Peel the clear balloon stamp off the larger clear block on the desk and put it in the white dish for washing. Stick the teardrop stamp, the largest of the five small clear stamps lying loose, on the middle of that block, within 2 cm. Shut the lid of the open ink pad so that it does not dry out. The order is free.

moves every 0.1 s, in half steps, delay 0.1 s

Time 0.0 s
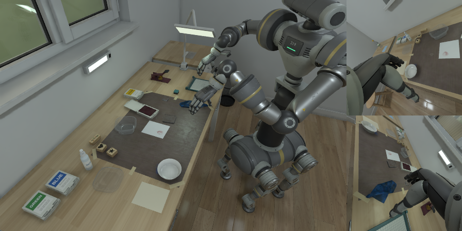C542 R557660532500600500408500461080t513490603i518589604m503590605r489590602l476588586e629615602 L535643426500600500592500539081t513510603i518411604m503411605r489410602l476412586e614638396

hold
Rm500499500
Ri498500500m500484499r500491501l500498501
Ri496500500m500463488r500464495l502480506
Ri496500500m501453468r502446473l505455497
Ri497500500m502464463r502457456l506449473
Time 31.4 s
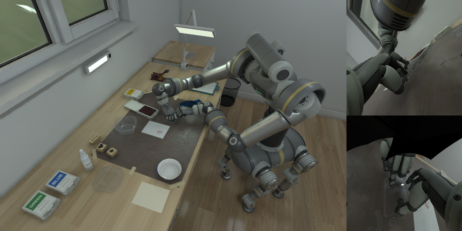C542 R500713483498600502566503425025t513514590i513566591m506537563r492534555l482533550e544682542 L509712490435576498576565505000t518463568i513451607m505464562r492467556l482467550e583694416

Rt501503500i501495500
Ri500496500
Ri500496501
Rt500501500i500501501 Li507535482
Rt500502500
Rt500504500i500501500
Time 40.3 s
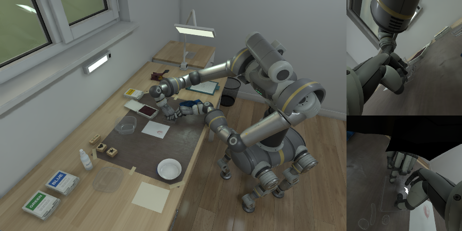C542 R500713482500600500581500441017t518520592i514562593m506538553r491536547l481535543e539676541 L509712490435576499576565505000t518463568i513451607m505464562r492467556l482467550e583693416

hold
R494500505500494500500t493519489i504477487e495490503
R494498505500492500500e492484502
R494498505502490499500e492484502
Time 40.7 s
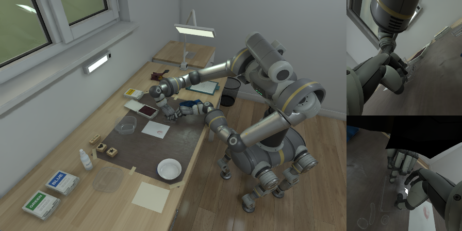C542 R500713482500600500582500443017t517520592i520563593m506538553r491536547l481535543e538674541 L509712490435576499576565504000t518463568i513451607m505464562r492467556l482467550e583693417

R493498504500490500500i498478488e491486500
Ll499500501
hold
R491498500501496502500t498518490i503476487
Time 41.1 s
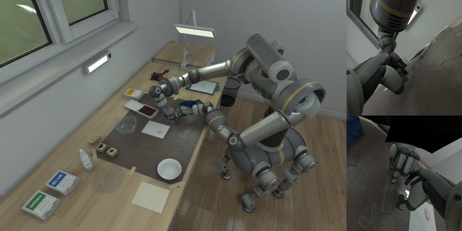C542 R500713483500600500584500446018t513520592i514563593m506538553r491536547l481535543e538673541 L509712490435576498576565505000t518463568i513450607m505464562r492467556l481467550e583693416

hold
hold
R491498505500498500500
R490500507500498500500t496519490i499478488
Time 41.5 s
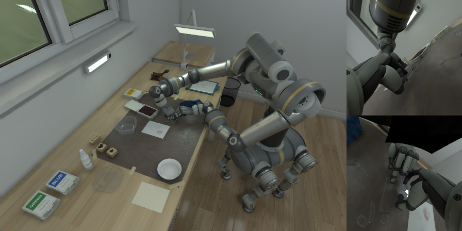C542 R500713482500600501584501445016t515521591i520561593m506538553r491536547l481535543e537673541 L509712490435576498576565504000t518463568i513450607m505464562r492467556l482467550e583693417

R488500508498498501500t501519490i498478487
R487500509498498501500
Li508536482l499500501
Ll499500501
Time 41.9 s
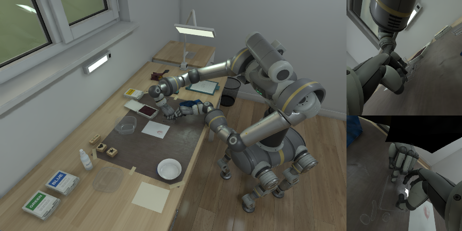C542 R499712483500600501583501445016t515522591i519562593m506538553r491536547l481535543e537673541 L509713490435576498576565504000t518463568i513449607m505464562r492467556l482467550e583693417

hold
hold
R496504500500500500500
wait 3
R496504500
Ll500499500
hold
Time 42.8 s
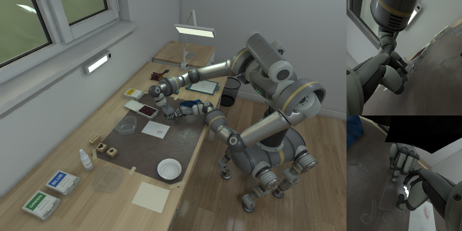C542 R499712483500600501584501445016t514521591i518561593m506538553r491536547l481535543e537673541 L509713490435576498576565505000t518463568i513449607m505464562r492467556l481467550e583693417

hold
Rt501514494i499482492
R494502501t500504498i499495498
R491500500t500499500i501500500
Ri501501500
R491502500t500497501i501501500 Ll501501500
Rt500494500i498504500m500499504r500500502l500499503 Ll500501500
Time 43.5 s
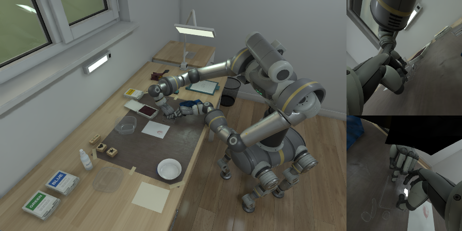C542 R499712483499600501584501445017t514520591i518562593m506538553r491536547l481535543e537672541 L509713490435576498576565505000t518463568i513449607m505464562r492467556l481467550e583693416

Rt499492500i497506499m500499506r500500503
Rt498491500i496506499m500499506r500499503
Rt498494500m500500505r500497504l501498503
Rt499497499i498501499r500498503l501499503
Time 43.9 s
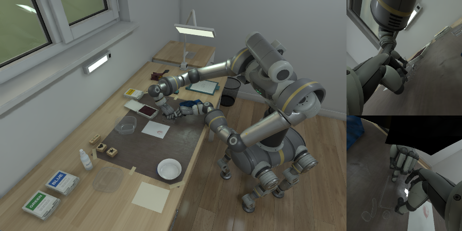C542 R499712483499600501584501445028t512511591i514568592m506537560r492535551l481533546e537672541 L509713490435576498576565504000t518463568i513449607m505464562r492467556l481468550e583693416

R496504500500502500500m500500503r500501503
R497504499500512500500t501500499r500501503
R497506499499524498500t501500500r500500502l500500501
R496504500499530498500l500500501
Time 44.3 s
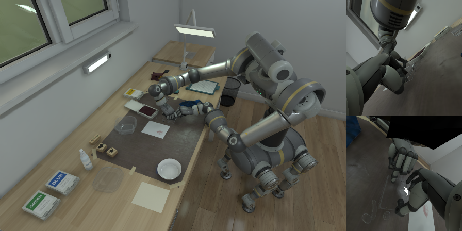C542 R499712483499600500578501438029t513511591i513568591m506537562r492535555l482533549e538673543 L509713490435576498576565504000t518463568i513449607m505464562r492467556l481468550e583693416

R496504500500532500500r500499501
R495504498500532500500
R496506500500532500500
R496504500500532500500
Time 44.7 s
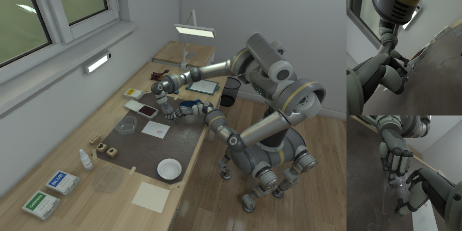C542 R499712483499600501561501421029t513511591i513568591m506537562r492534556l482533550e542674548 L509713490435576498576565504000t518463568i513449607m505464562r492467556l481468550e583693416

R497504499499532498500
R496504497499532498500
R496506497500530500500
R496506500500526500500
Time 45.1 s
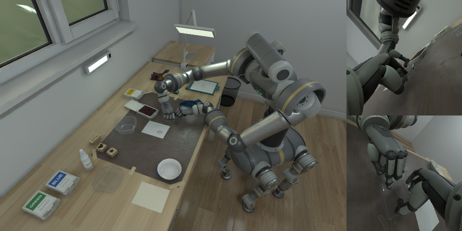C542 R499712483499600501540501408029t513511591i513568591m506537562r492534556l482533550e545674553 L509713490435576498576565504000t518463568i513449607m505464562r492467556l481468550e583693416

R496506500499520498500
R496504500501512497500
hold
R496506500500500500500
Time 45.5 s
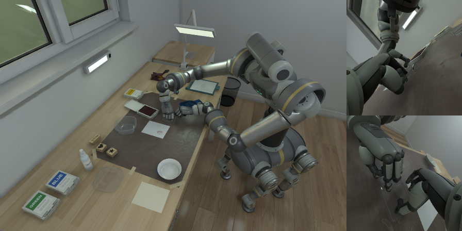C542 R499711483500600501531501405029t513511591i513568591m506537562r492534556l482533550e546674555 L509713490435576498576565504000t518463568i513449607m505464562r492467556l481468550e583693416

R496506500
R496506500
R498510496500506500500
R500514496499512498500
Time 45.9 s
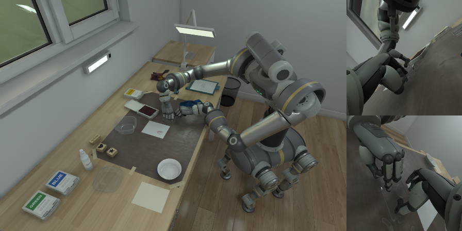C542 R499712483499600501529501404029t513511591i513568591m506537562r492534556l482533550e547674555 L509713490435576498576565504000t518463568i513449607m505464562r492467556l481468550e583693416

R499512498
R496510500500504500500
hold
hold
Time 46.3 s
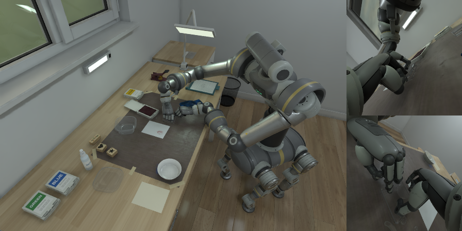C542 R499713483499600500525500403029t513511591i513568591m506537562r492534556l482533550e548674556 L509713490435576498576565504000t518463568i513449607m505464562r492467556l481468550e583693416

hold
R497508499
hold
R497510499
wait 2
Rt501503500i500498500
R495508498t501506500i500495500
hold
Ri500495500
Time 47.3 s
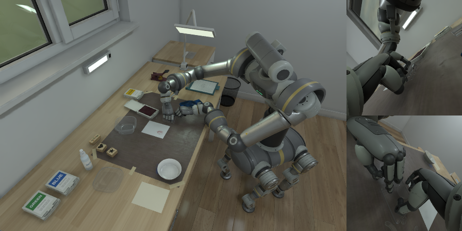C542 R499713482499600501525501403023t513514591i513565592m506537562r492534556l482533550e548675556 L509713490435576498576565504000t518463568i513449607m505464562r492467556l481468550e583693416

Ri500499500
hold
Rt500501500i500501500
R496508500t500502500
hold
Rt501503501
R497508499t500502500i500496499
Rt501510497i502488496m500500498r500500498l501500499
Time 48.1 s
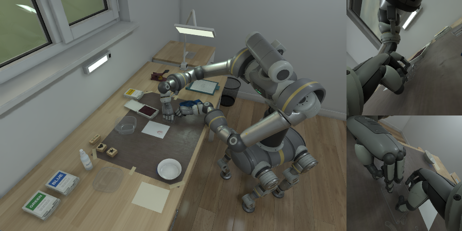C542 R499713483499600500525501403020t513518590i513565592m506537562r492534556l482533550e548675556 L509713490435576498576565504000t518463568i513449607m505464562r492467556l481468550e583693416

Rt502517494i504481492m500500497l501500498
Rt502520493i504479491r500500497
Rm500500497l501500498
Rm500500497r500500498l501500498
Rr500500498
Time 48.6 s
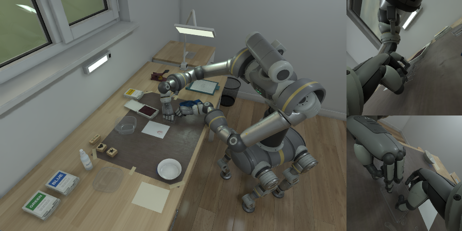C542 R499713482499600500525500403019t514519590i513564592m506537559r492534553l483533547e548675556 L509713490435576498576565505000t518463568i513450607m505464562r492467556l481468550e583693416

Rm500500497r500500498l500500498
hold
Rm500500498r500500498l500500498
Rm500500498r500500498l500501498
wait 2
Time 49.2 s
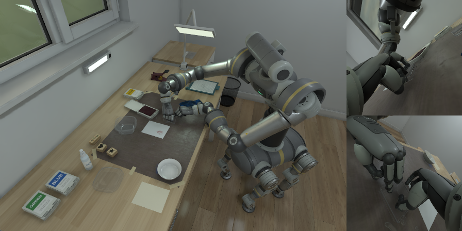C542 R499713482499600500524500403018t514519590i513564592m506537554r492533549l482534544e548675556 L509713490435576498576565505000t518463568i513450607m505464562r492467556l481468550e584693416

R496506500504498500500m500501499r500501499l500501499
R496504500507498501500
R496504500507498501500
R496502500507498501500
